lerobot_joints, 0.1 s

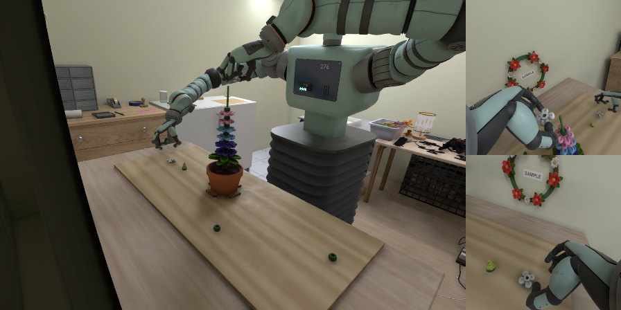R joints 45 67 -53 95 -123 36 -137, 554 -250 873, 2 50 -87, 100 -4 0, 27, tips 13 12 91, 13 66 91, 5 37 62. L joints 101 66 -76 111 98 -57 93, 511 55 1142, -7 -50 -86, -99 14 0, 15, tips 14 -20 91, 14 -56 92, 5 -38 53. Torso joints 260. Camera 901 557 1207, -58 -72 -37, -79 61 5
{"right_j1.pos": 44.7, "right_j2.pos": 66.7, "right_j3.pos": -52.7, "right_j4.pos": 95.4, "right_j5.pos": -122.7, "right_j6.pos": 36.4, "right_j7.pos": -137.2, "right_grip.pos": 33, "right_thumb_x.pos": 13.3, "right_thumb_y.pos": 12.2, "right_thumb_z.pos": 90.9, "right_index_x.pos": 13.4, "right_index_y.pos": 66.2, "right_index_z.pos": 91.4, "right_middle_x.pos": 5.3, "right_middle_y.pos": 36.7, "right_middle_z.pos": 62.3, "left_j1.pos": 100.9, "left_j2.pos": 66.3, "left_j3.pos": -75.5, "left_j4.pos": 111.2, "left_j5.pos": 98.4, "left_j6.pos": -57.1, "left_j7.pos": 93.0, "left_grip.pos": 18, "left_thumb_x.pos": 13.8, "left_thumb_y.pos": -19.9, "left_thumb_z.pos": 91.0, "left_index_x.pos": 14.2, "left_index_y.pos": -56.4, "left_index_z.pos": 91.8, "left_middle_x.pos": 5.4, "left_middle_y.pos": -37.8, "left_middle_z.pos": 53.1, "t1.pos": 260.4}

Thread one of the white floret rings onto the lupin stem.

{"right_j1.pos": 44.7, "right_j2.pos": 66.7, "right_j3.pos": -52.7, "right_j4.pos": 95.4, "right_j5.pos": -122.6, "right_j6.pos": 36.3, "right_j7.pos": -137.3, "right_grip.pos": 33, "right_thumb_x.pos": 13.3, "right_thumb_y.pos": 11.4, "right_thumb_z.pos": 90.9, "right_index_x.pos": 13.3, "right_index_y.pos": 66.3, "right_index_z.pos": 91.3, "right_middle_x.pos": 5.3, "right_middle_y.pos": 36.7, "right_middle_z.pos": 62.4, "left_j1.pos": 101.1, "left_j2.pos": 65.5, "left_j3.pos": -75.7, "left_j4.pos": 110.9, "left_j5.pos": 97.9, "left_j6.pos": -57.3, "left_j7.pos": 93.8, "left_grip.pos": 0, "left_thumb_x.pos": 13.1, "left_thumb_y.pos": -22.0, "left_thumb_z.pos": 89.7, "left_index_x.pos": 15.2, "left_index_y.pos": -49.8, "left_index_z.pos": 89.1, "left_middle_x.pos": 5.4, "left_middle_y.pos": -37.3, "left_middle_z.pos": 53.8, "t1.pos": 260.4}
